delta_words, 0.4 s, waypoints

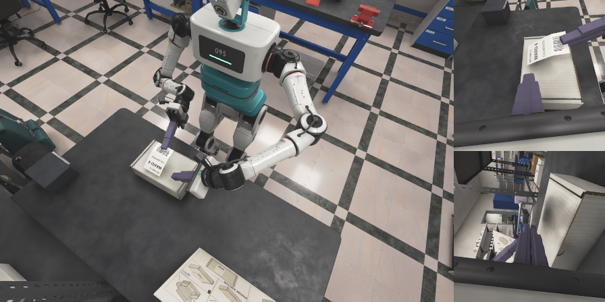R -200 720 450, -23 17 -96, 8 98 16, 0. L -139 709 319, -71 64 28, 36 0 93, 0. Base. Camera 847, 5 85 52, 100 -6 0

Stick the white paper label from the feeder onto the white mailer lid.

R right 3 down 35 away 6 close 1 L left 42 down 7 away 23 tipleft 2 open 1 B500500500
